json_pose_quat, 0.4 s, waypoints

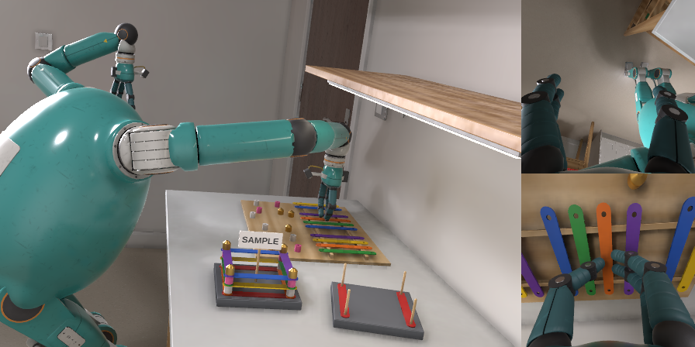R 659 -204 36, -1 0 -100, 47 88 0, 9, tips 0 -13 145, 12 12 146, -12 13 146. L 265 390 236, 0 -1 -100, 0 -100 1, 126, tips 0 75 145, 12 -74 147, -12 -74 147. Base. Camera -433 -1338 537, 58 78 -25, 82 -57 11
{"right": {"position": [0.659, -0.204, 0.036], "rotation": [0.005, -0.244, -0.970, 0.000], "gripper": 0.009, "thumb": [0.000, -0.013, 0.145], "index": [0.012, 0.012, 0.146], "middle": [-0.012, 0.013, 0.146]}, "left": {"position": [0.265, 0.390, 0.236], "rotation": [0.005, 1.000, -0.001, -0.002], "gripper": 0.126, "thumb": [0.000, 0.075, 0.145], "index": [0.012, -0.074, 0.147], "middle": [-0.012, -0.074, 0.147]}, "base": [0.000, 0.000, 0.000]}

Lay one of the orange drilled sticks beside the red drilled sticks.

{"right": {"position": [0.659, -0.204, 0.033], "rotation": [0.004, -0.246, -0.969, 0.000], "gripper": 0.001, "thumb": [0.000, -0.009, 0.145], "index": [0.012, 0.008, 0.146], "middle": [-0.012, 0.009, 0.146]}, "left": {"rotation": [0.000, 1.000, 0.000, 0.000]}, "base": [0.000, 0.000, 0.001]}
